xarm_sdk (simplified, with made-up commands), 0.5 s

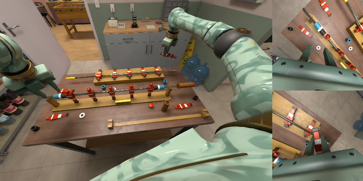R 609 -464 193, 15 -8 -99, 49 -86 14, 22. L 500 219 212, 19 6 -98, 32 -95 0, 42. Base. Head -23 50. Camera 125 -30 523, 59 -25 -77, -39 -92 0
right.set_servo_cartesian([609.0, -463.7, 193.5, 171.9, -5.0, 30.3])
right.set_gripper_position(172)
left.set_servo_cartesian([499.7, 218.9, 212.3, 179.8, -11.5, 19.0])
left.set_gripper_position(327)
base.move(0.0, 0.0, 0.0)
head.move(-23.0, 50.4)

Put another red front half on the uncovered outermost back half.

right.set_servo_cartesian([619.2, -476.8, 153.6, 174.7, -8.8, 8.4])
right.set_gripper_position(96)
left.set_servo_cartesian([499.7, 218.7, 212.3, 179.8, -11.5, 19.0])
left.set_gripper_position(331)
base.move(0.1, 0.0, 0.0)
